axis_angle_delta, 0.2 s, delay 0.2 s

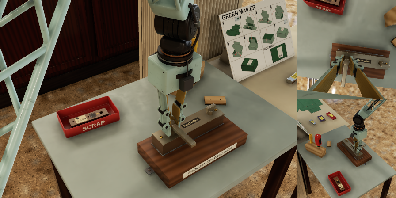R 665 381 122, 0 0 -100, 100 3 0, 22. Base. Camera 241 -161 778, 42 66 -63, 84 -54 0

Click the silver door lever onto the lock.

position: 0.1 0.0 0.2; rotation: 0.11 -0.67 0.74 0.2; gripper: 6.0
base: 0.0 0.0 0.0
